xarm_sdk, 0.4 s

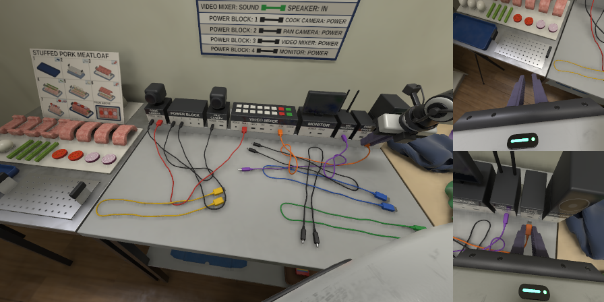R 403 -677 74, 44 -24 -87, -49 -87 0, 16. L 452 360 166, 50 0 -87, 0 -100 0, 20. Base. Head -22 45. Camera 146 -30 504, 66 -26 -71, -37 -93 0
right.set_servo_cartesian([403.0, -676.7, 73.7, -179.7, -30.0, -29.5])
right.set_gripper_position(105)
left.set_servo_cartesian([451.8, 359.8, 166.1, -179.9, -30.1, -0.2])
left.set_gripper_position(130)
base.move(0.0, 0.0, 0.0)
head.move(-21.6, 44.9)

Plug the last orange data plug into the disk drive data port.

right.set_servo_cartesian([420.2, -686.2, 71.2, -179.7, -30.0, -29.5])
right.set_gripper_position(0)
left.set_servo_cartesian([451.9, 359.5, 166.1, -179.9, -30.1, -0.3])
base.move(0.2, -0.1, 0.0)
head.move(-21.5, 44.9)
